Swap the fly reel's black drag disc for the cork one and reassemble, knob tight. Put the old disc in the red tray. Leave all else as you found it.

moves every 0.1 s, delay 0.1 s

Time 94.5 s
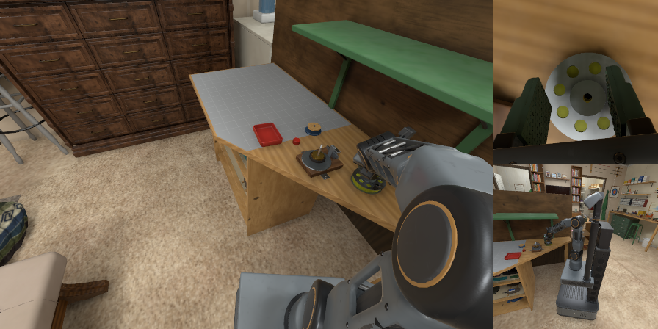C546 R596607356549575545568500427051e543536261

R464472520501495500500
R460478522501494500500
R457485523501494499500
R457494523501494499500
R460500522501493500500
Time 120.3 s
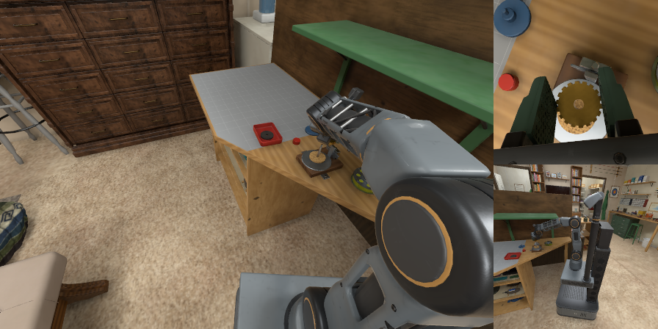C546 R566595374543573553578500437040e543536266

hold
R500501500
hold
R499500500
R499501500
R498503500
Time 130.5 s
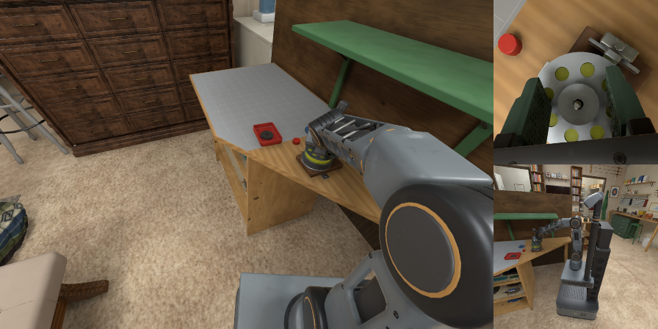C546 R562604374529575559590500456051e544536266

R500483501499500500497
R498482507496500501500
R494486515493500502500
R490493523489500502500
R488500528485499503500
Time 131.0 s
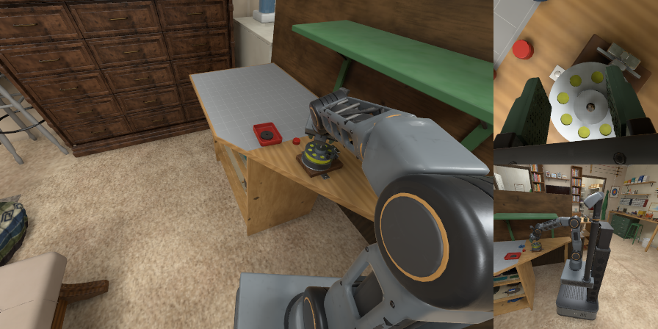C546 R560596380528582551590497456048e544536273

R488507530483499505500
R488512528482499506500
R487519526481498508500
R488524524481497509500
R490528521482496510500
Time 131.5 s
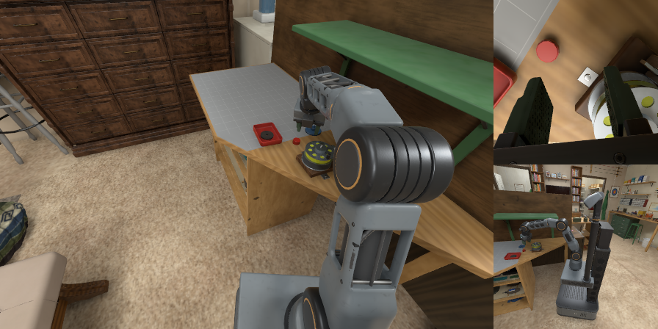C546 R553604394515597520592494461048e544547301

R491529518483495511500
R493523514487496509500
R495515509492497506500
R497507504497498504500
hold
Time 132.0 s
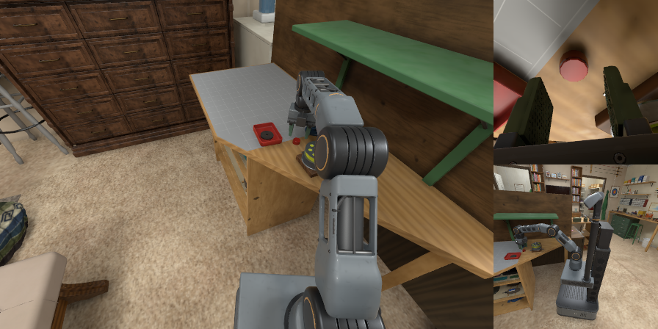C546 R549614401500600499595500469048e546560317

hold
hold
R500508500500500500496
R500517499
R500519500
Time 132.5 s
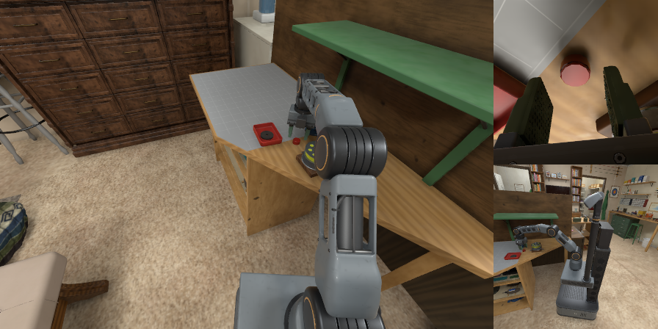C546 R549618401500600500595500469048e546560317

R500514500
R500508500
hold
hold
R500500500500500500475
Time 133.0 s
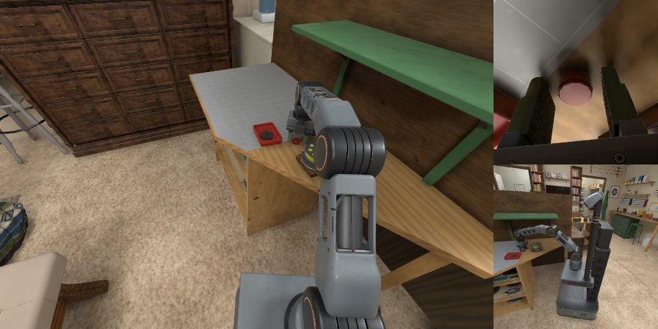C546 R549622401500600500595500469044e546560318

hold
hold
hold
hold
hold
R500490498
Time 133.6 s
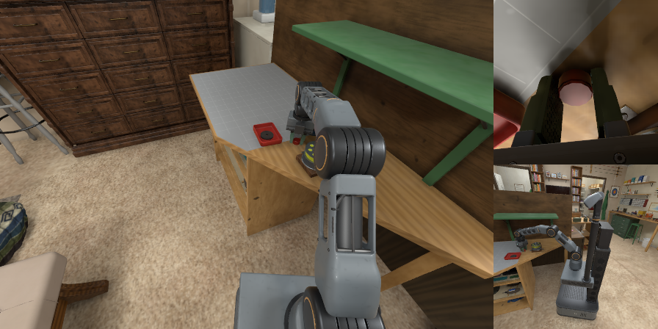C546 R549622401500600500595500469029e546560318

R499479495
R496466489
R494457483500499500500
R493451478
R493452476500499500500
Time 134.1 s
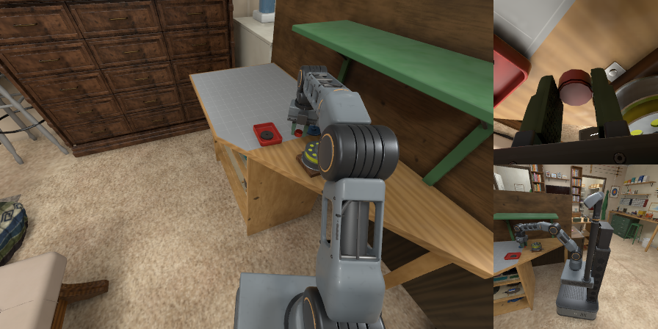C546 R547603394500600500595500469029e545553309

R493456478499498500500
R493460480
R495474486
R499489490
R509504488500502500500
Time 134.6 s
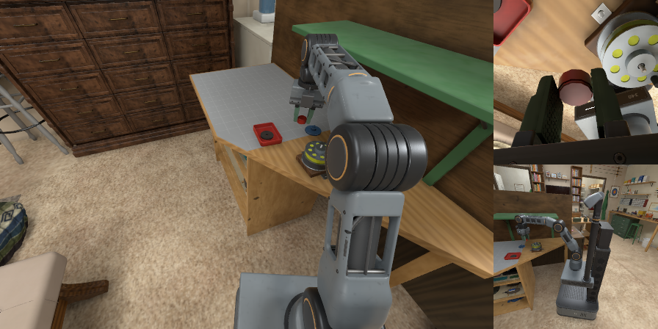C546 R544586384500600500596500471029e544547301

R519513483500504500500
R529518477500507500500
R533520474500508500500
R528517477500507500500
R519512484500506499500
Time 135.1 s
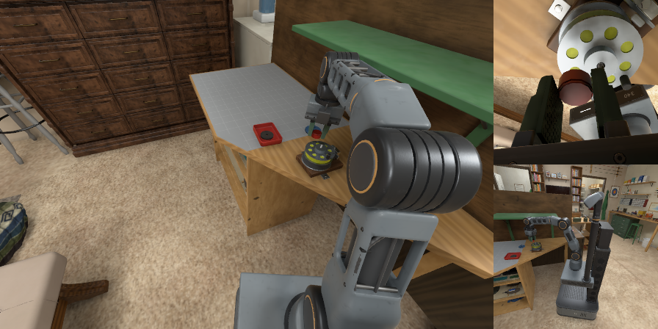C546 R557594374499600500592501461029e547542292

R510506492
hold
hold
hold
R500501500
R500503501
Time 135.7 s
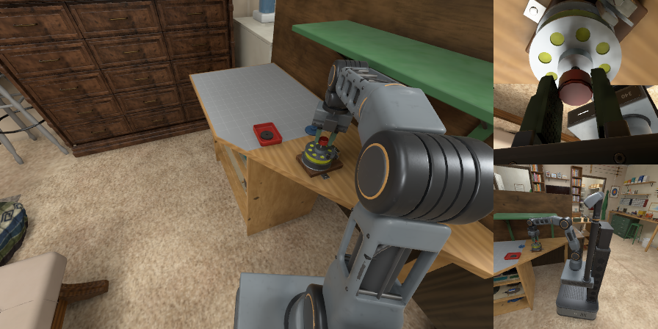C546 R561597371500600500591500458029e548541288

R500506501
R500507500
R500506499
R500505500
R500504500
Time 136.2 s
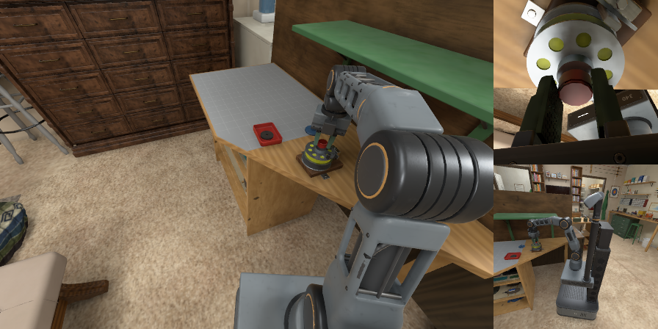C546 R561600371500600500591500458029e548541288

R500503500
R500502500
hold
hold
R500501500500523500500
R500501500500545500500
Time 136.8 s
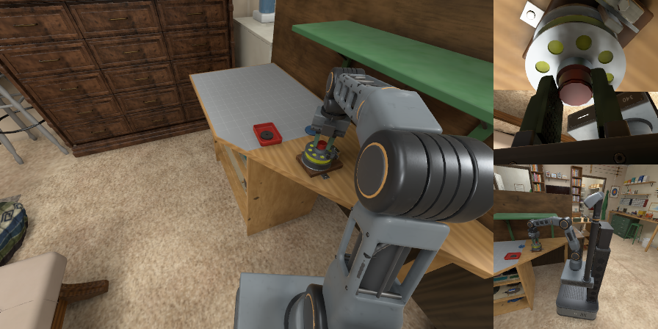C546 R561601371500600500585500447029e548541289

R500501500500554500500
R501501500500554500500
R501501500500555500500
R501501500500555500500
R501501500500555500500
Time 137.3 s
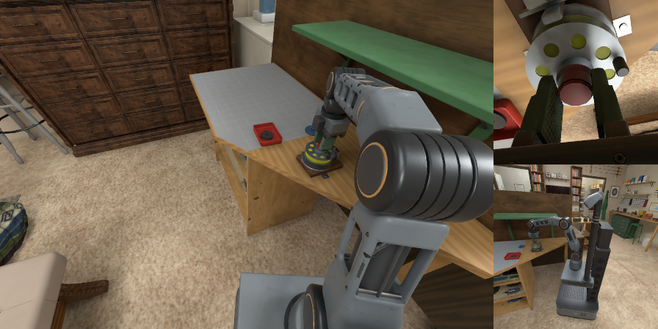C546 R561601371500600500509500400029e548541289

R501501500500555499500
R501501500500554499500
R501501500500554500500
R500501500501554500500
R500501499500555499500
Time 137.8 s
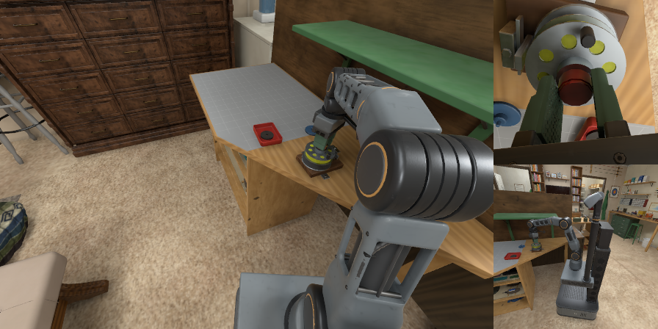C546 R561601371500600500414500449029e548541289

R500501499500555499500
R500501499500554499500
R500501499500554500500
R500501499500555500500
R500501499500554499500
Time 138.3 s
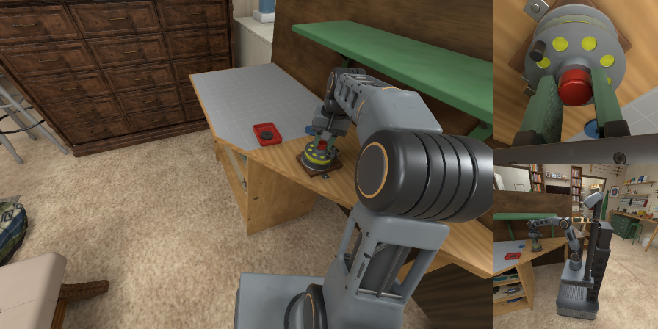C546 R561601371500600500412500547029e548541288

R500501499500554499500
R500501499500554500500
R500501499499554500500
R500501500500554500500
R500501500500555500500
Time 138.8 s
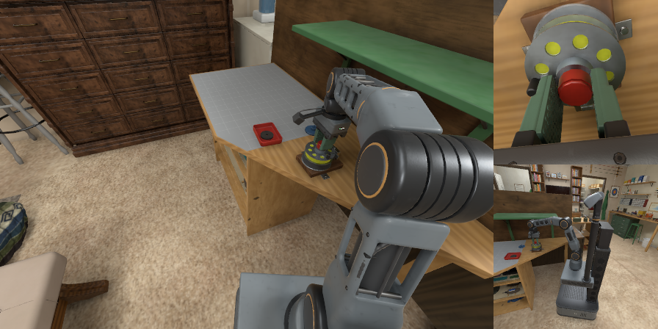C546 R561601371500600500493500600029e548541289

R500501500500555500500
R500501500500554500500
R500501500500555500500
R500501500500552500500
R500501500500540500500
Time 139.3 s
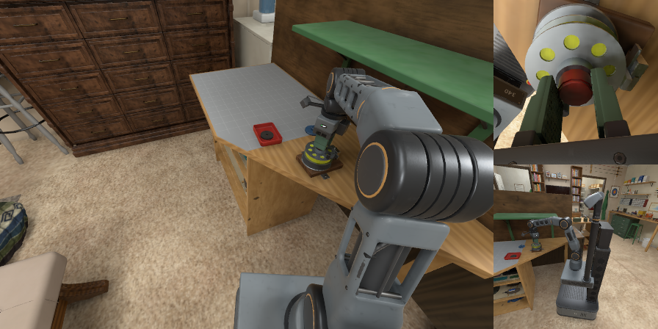C546 R561601371500600500581500559029e548541289

R500501500500526500500
R500501500500519500500
R500501500500518500500
R500501500500518500500
R500501500500517500500
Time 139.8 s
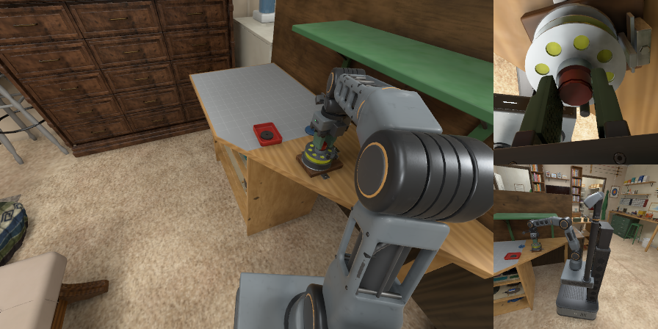C546 R561601371500600500598500521029e548541289

R500501500500510500500
hold
hold
R500501500500500500510
hold
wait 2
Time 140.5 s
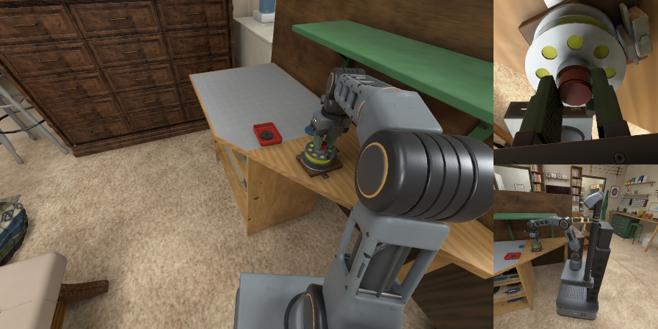C546 R561601371500600500599500512029e548541289

hold
hold
R500499501500496500500
R500499501500477500500
R500500500500457500500
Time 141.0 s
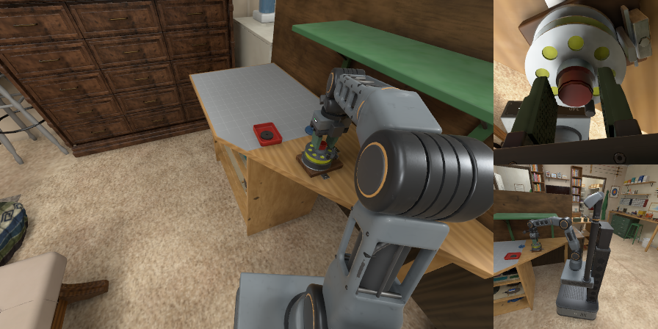C546 R561601371500600500596500527039e548541289

R500500499500448500500
R500500500500445500500
R500500500500445500500
R500500500500446500500
R500499500500446500500
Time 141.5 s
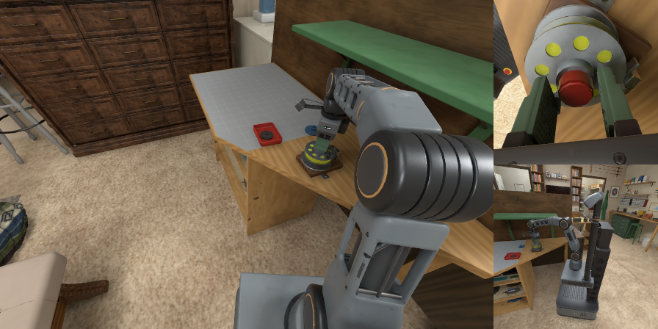C546 R561601371500600500539500592039e548541289

R500499500500445500500
R500500500499445500500
R500500500499446500500
R500500500500446501500
R500500500500445501500
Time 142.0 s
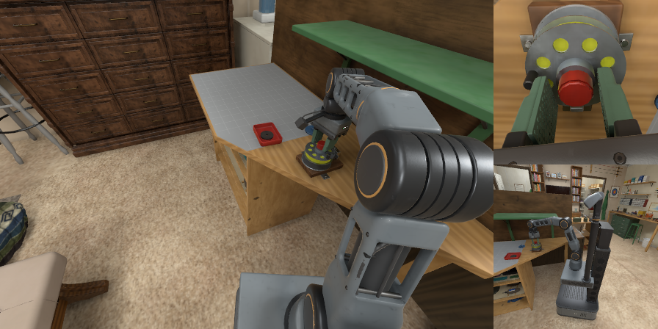C546 R561601371500600500442500581039e548541289

R500500500500446500500
R500500500500446500500
R500500500500445500500
R501500500500445500500
R500500500500446500500
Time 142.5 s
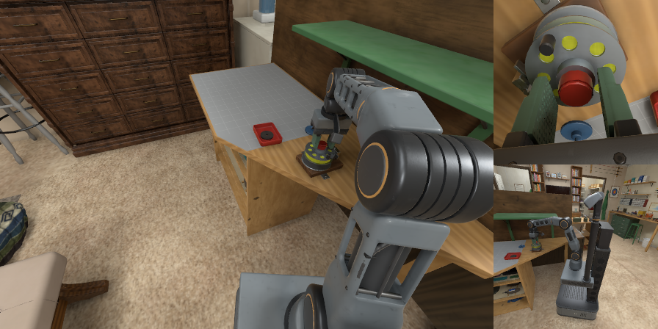C546 R561601371500600500402500483039e548541288

R500500500500446500500
R500500500500446500500
R500500500499445500500
R500499500499445500500
R500500500500446500500
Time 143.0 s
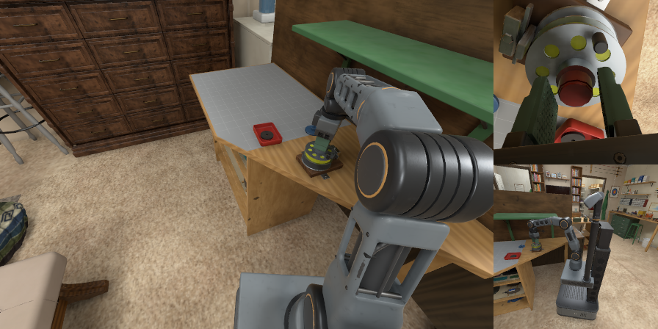C546 R561601371500600499463499407039e548541289

R500500500500446500500
R500500500500446500500
R500500500500445500500
R500500500500446500500
R500500500500446500500
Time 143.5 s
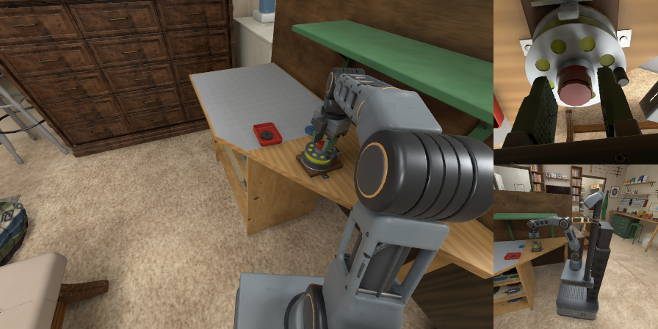C546 R561601371500600500552500414039e548541289

R500500500500449500500
R500499500500468500500
R500499500500488500500
R500500500
R500500500500501500480
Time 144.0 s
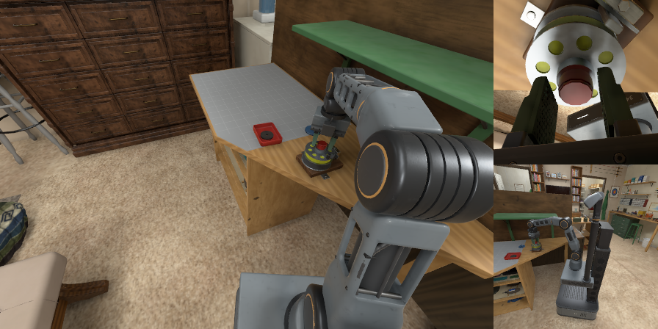C546 R561601371500600500591500458039e548541288

hold
hold
hold
hold
hold
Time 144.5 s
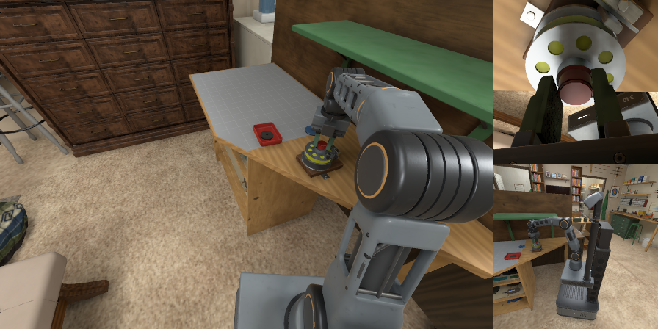C546 R561601371501600500590500457029e548541288

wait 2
R500500500500522500500
R500500500500545500500
R500500500500554500500
R500500500500554500500
R500500500500554500500
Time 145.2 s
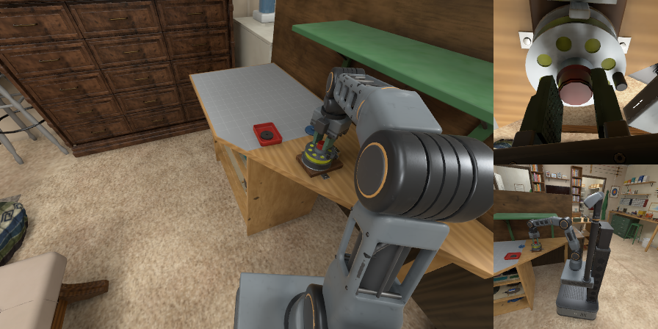C546 R561601371500600500548500412029e548541289

R500500500500555500500
R500500500501554500500
R500500500501554500500
R500500500500554500500
R500500500500555500500
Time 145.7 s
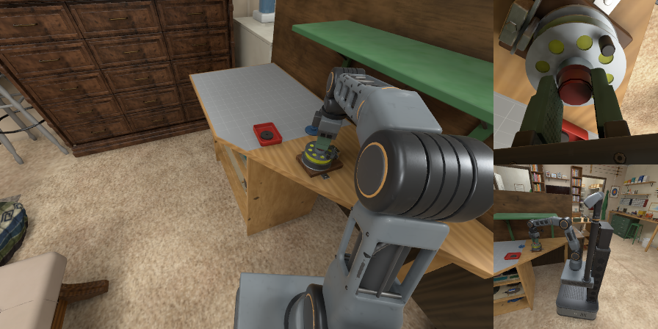C546 R561601371500600500442500419029e548541289

R500500500500555499500
R500500500500555499500
R500500500501554499500
R500500500501554499500
R500500500500554500500
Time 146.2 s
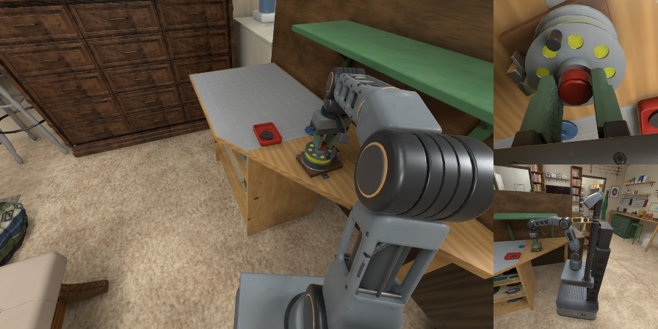C546 R561601371500600500400500507029e548541289

R500500500500555500500
R500500500500555499500
R500500500500555499500
R500500500500555499500
R500500500500554500500
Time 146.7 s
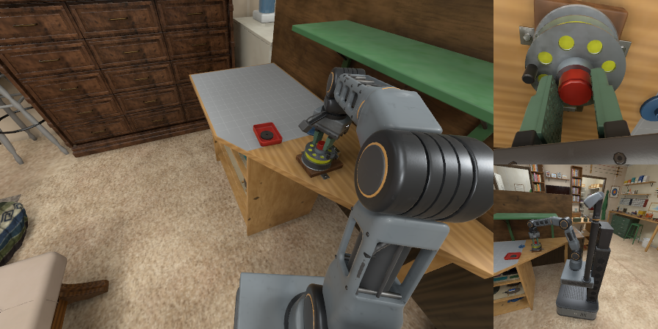C546 R561601371500600500454500589029e548541289

R500500500500554500500
R500500500500555500500
R500500500500555500500
R500500500500554500500
R500500500500555499500
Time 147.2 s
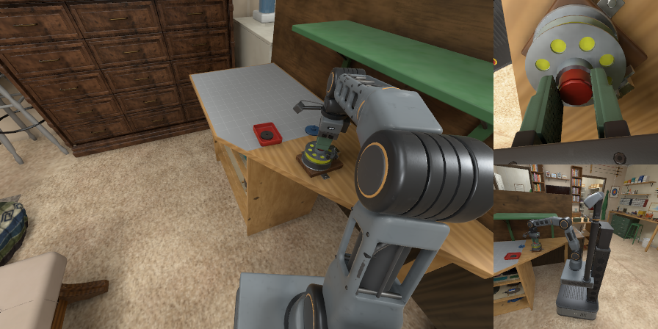C546 R561601371500600500552500586029e548541289

R500500500500555499500
R500500500500555500500
R500500500500550500500
R500500500500531500500
R500500500500511500500
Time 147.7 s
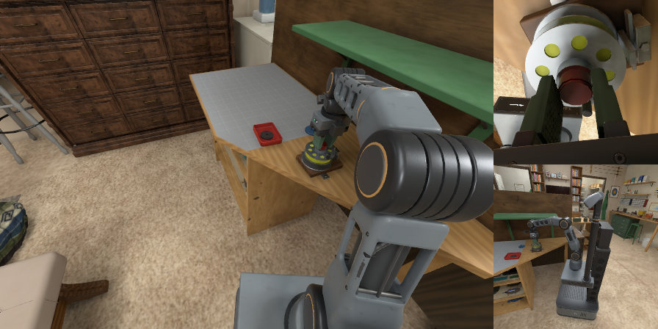C546 R561601371500600500599500517029e548541289

hold
hold
R500500500500500500510
hold
hold
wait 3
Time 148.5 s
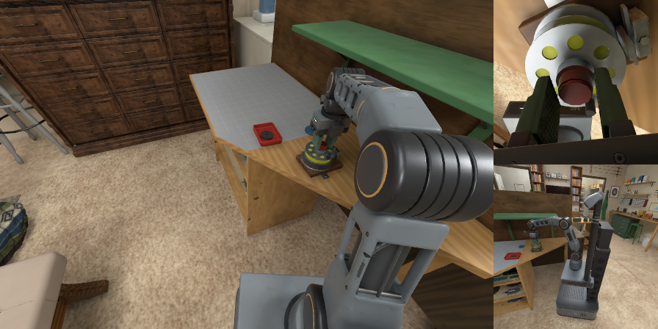C546 R561601371500600500599500513039e548541289

R500500500500497500500
R500500500500478500500
R500500500500457500500
R500500500500447500500
R500500500500445500500
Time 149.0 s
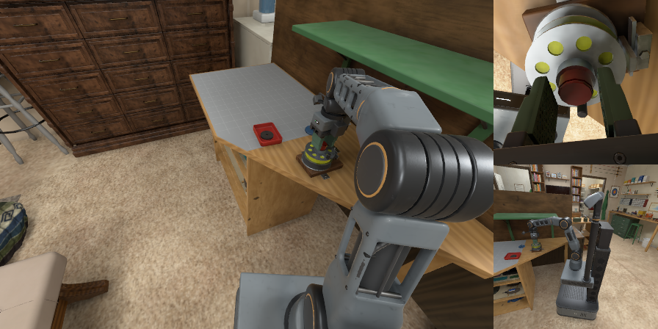C546 R561601371500600500585500553039e548541289

R500500500500446500500
R500500500500446500500
R500500500500446501500
R500500500500445501500
R500500500500445500500
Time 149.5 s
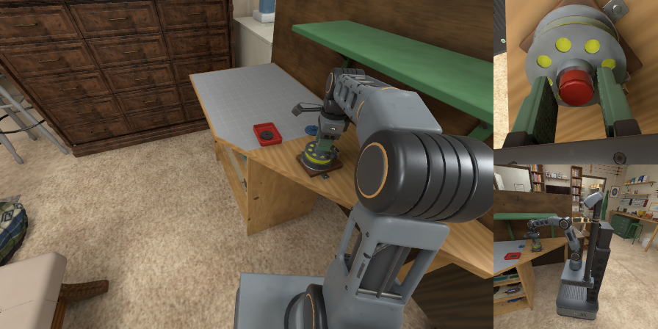C546 R561601371500600500500500600039e548541288

R500500500500446500500
R500500500500446500500
R501500500500446500500
R500500500500446500500
R500499500499445500500
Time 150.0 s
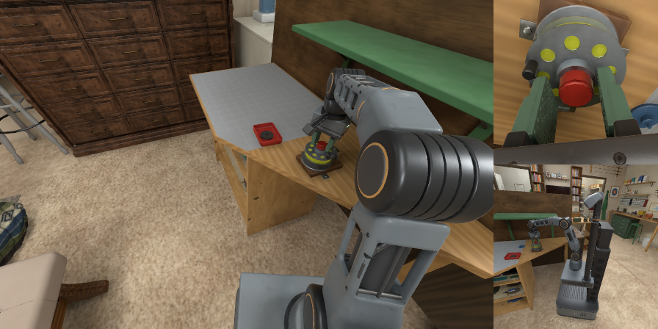C546 R561601371500600500415500552039e548541288

R500500500499445500500
R500500500500446500500
R500500500500446500500
R500500500500445500500
R500500500500445500500
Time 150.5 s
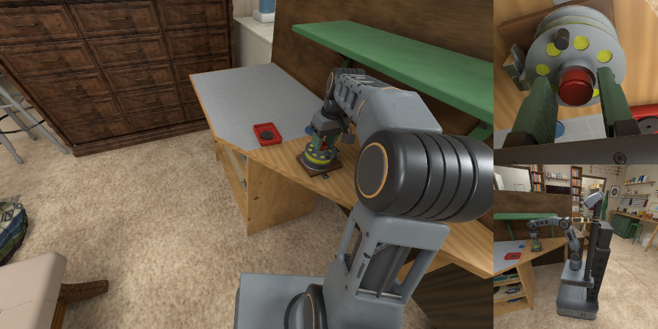C546 R561601371500600500411500454039e548541289

R500500500500446500500
R500500500500446500500
R500500500500445500500
R500500500500446500500
R500500500500446500500
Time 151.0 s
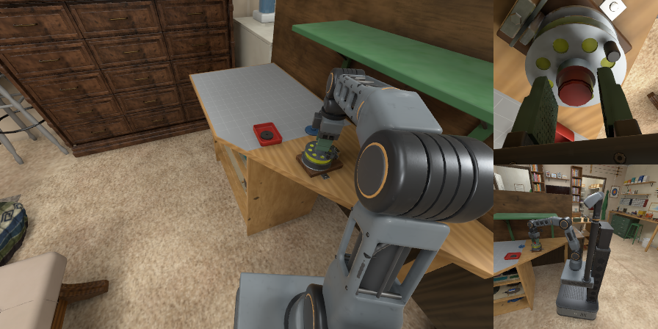C546 R561601371500600500493500400039e548541288

R500500500499445500500
R500500500499446500500
R500500500500446500500
R500500500500449500500
R500499500500468500500
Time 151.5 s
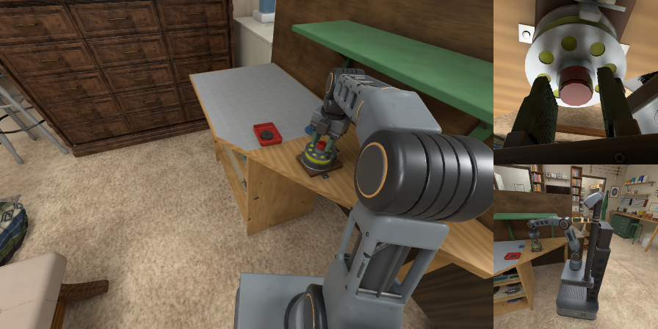C546 R561601371500600500581500441039e548541289

R500500500500488500500
hold
R500500500500501500480
hold
hold
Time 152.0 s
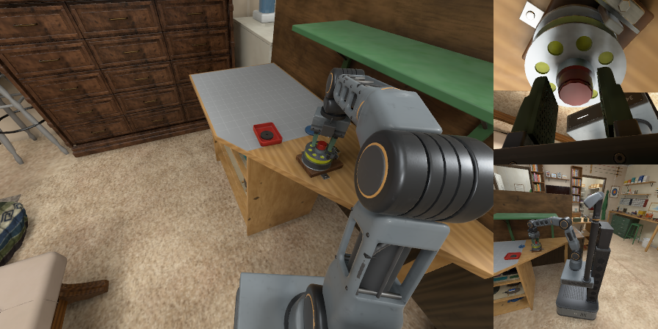C546 R561601371501600500591499458039e548541288

hold
hold
hold
hold
hold
R500500500500522500500
